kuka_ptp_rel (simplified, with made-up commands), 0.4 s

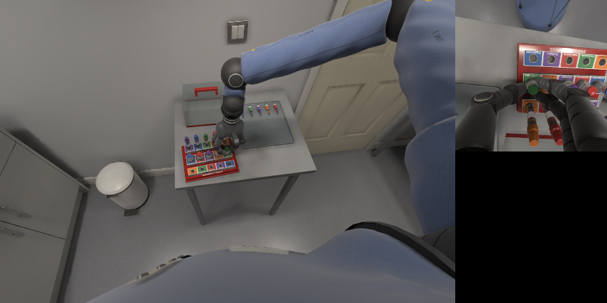R joints 88 31 -115 113 -63 -9 75, 621 -85 920, -3 7 -100, -7 99 7, 17, tips 0 -21 176, 15 20 178, -15 18 178. Torso joints 877. Base. Head -8 57. Camera 127 -15 1679, 53 -7 -84, -14 -99 0

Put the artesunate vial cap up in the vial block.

PTP_REL {A1 2.20, A2 0.19, A3 -0.10, A4 1.48, A5 -0.49, A6 1.47, A7 1.34}
GRIP(19.4)
SET_index({index_x 0.0, index_y 1.3, index_z 0.0})
SET_middle({middle_x 0.0, middle_y 1.1, middle_z 0.0})
SET_torso({t1 -5.2})
